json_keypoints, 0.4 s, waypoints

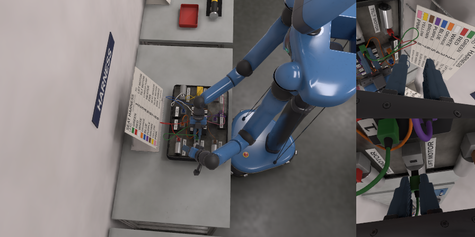R 453 350 165, -8 63 -78, -99 -16 -2, 17. L 476 498 352, 62 -38 -68, 76 8 65, 28. Base. Camera 327 1020 1986, 13 -38 -91, -97 -23 -4
{"right": {"points": [462.6, 274.9, 258.4, 471.1, 352.9, 165.7, 434.8, 347.1, 164.8]}, "left": {"points": [401.3, 543.6, 433.9, 494.3, 499.9, 367.4, 458.3, 496.3, 336.4]}, "base": [0.0, 0.0, 0.000]}

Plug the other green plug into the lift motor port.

{"right": {"points": [463.6, 275.3, 238.1, 464.2, 351.9, 145.2, 444.1, 348.7, 144.6]}, "left": {"points": [401.6, 543.8, 433.7, 494.5, 500.1, 367.2, 458.5, 496.5, 336.2]}, "base": [0.1, 0.0, 0.000]}
